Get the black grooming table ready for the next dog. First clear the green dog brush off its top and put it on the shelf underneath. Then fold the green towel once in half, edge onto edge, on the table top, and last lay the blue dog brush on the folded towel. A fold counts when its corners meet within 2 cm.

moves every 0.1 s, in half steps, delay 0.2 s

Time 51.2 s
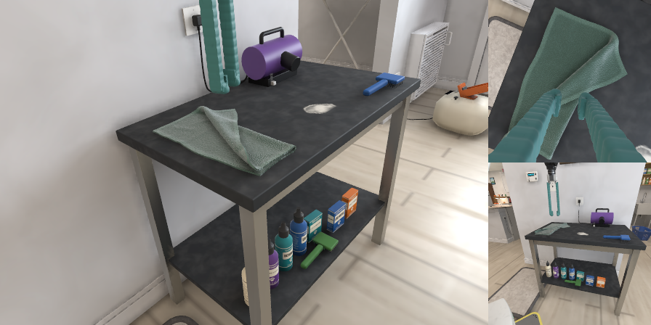C530 R484569466500600500544500590033e579452379

R495554579500510502500
R496558589500510502500
R497562591502510500500
R496562587502510500500
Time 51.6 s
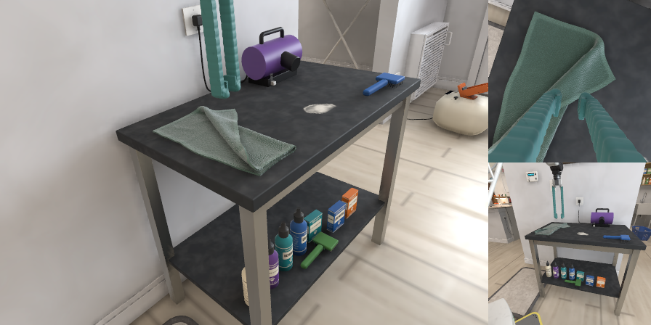C530 R484577478500600499549501587033e574459389

R495558575502510502500
R497554559504508502500
R500544534
R500534516
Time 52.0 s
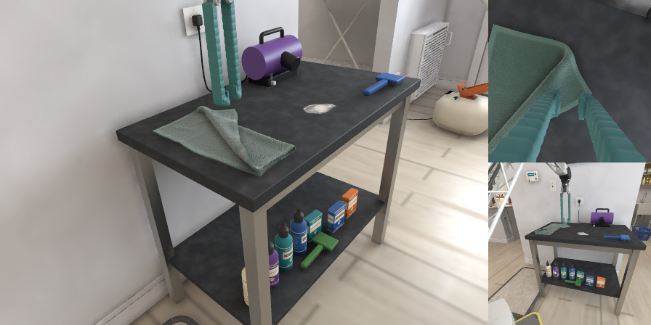C530 R482590497500600498555501583033e568470404

R499524506
R500516502
hold
hold
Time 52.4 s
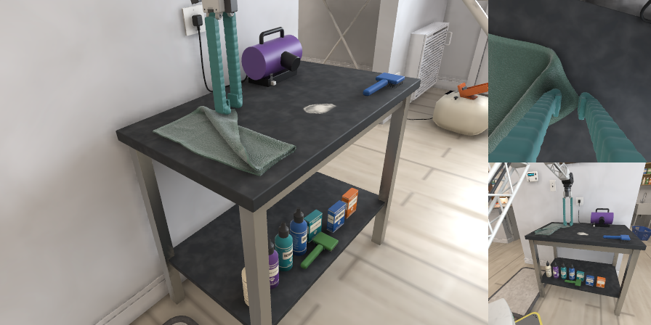C530 R482598502500600500557500582033e567473407

hold
hold
R500500498
R500502500
R500504500
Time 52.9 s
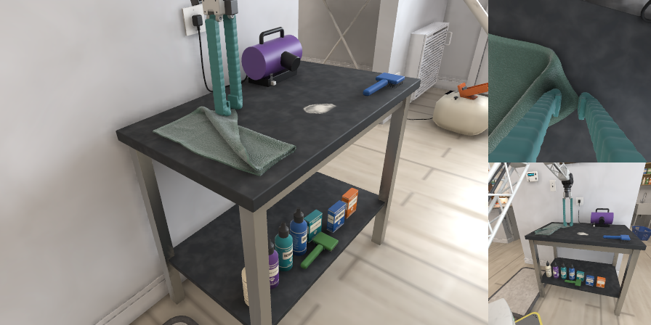C530 R482599502500600500557500582034e567473407

R500504500
R500504500
R500506500
R500506500500500500490
R500506500500500500490
R500506500500500500490
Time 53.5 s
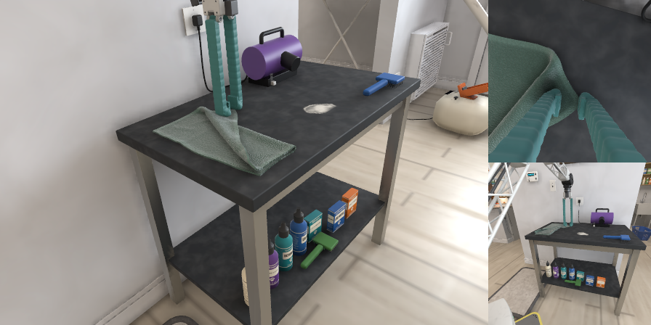C530 R482599502500600500557500582033e567473407

hold
hold
R502506502502500498490
R502506502502500498490
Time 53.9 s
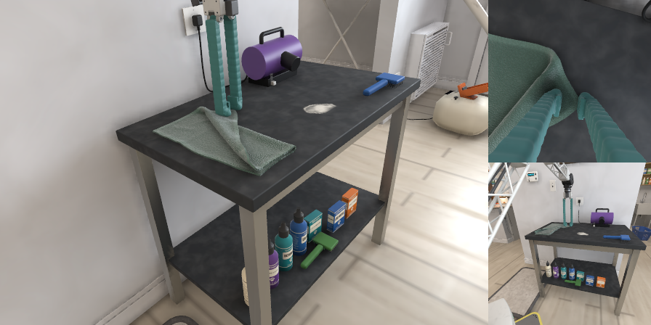C530 R482600502499600500557501582029e567473407

R502506502500500500490
R502506504500502500492
hold
R502506502502500498500
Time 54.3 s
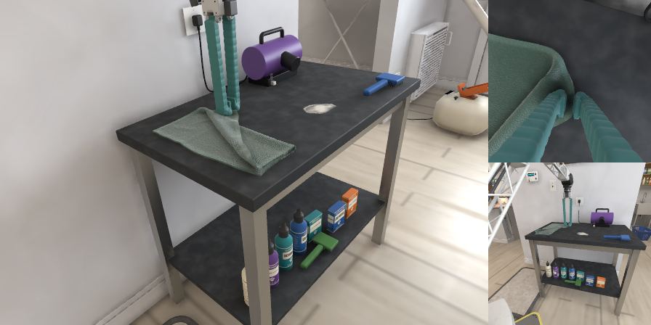C530 R482600501499600500556501583012e567473407

hold
hold
R502506504
hold
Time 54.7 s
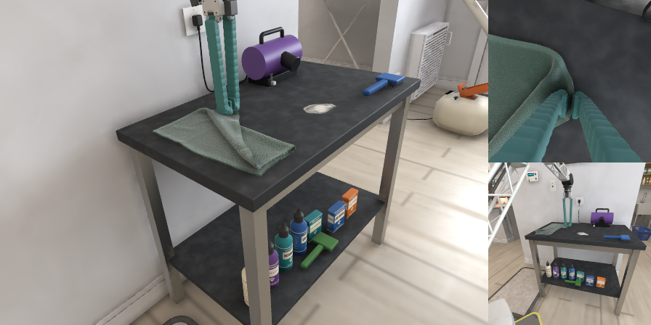C530 R482600501499600500557501582008e567473407

hold
R502502502
hold
R502502504502500500495
hold
R502502502
hold
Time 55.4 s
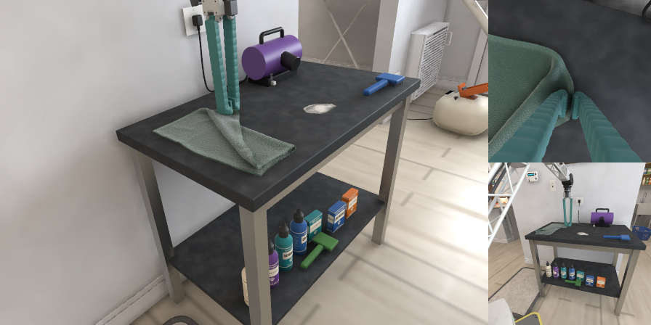C530 R482599502499600500557500582008e567473407

hold
hold
R502502502
hold
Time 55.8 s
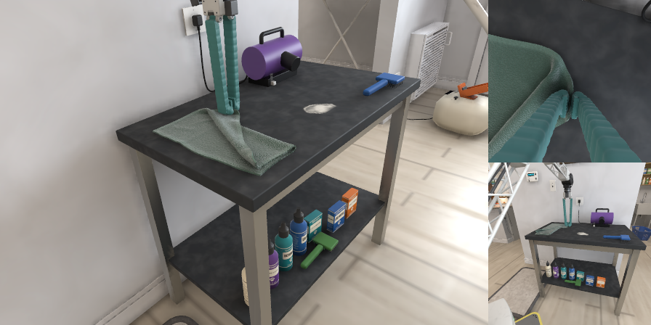C530 R482599502499600500557500582004e567473407

hold
R500496500
R498488498
R491472493500504498500
R483456490500510498500
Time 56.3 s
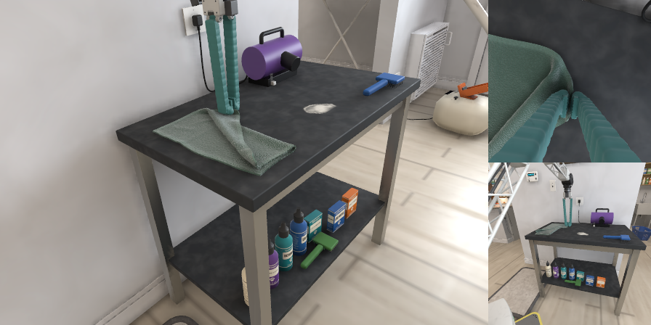C530 R482599502499600500557500582004e567473406

R470444485500518500500
R461440480498526500500
R455444473498532500500
R450452470498536500500
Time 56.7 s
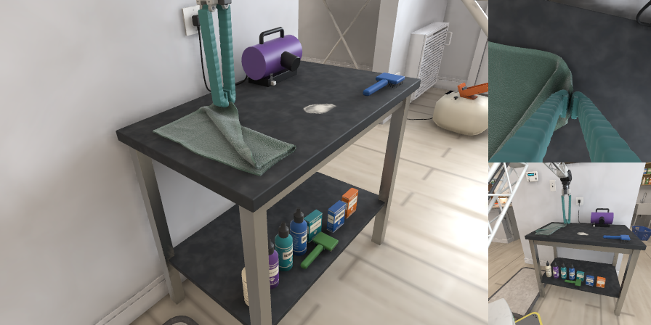C530 R478591500500600501563499578004e565473405

R446460468500536500500
R444470470500536500500
R442482469500536500500
R444494470498538502500
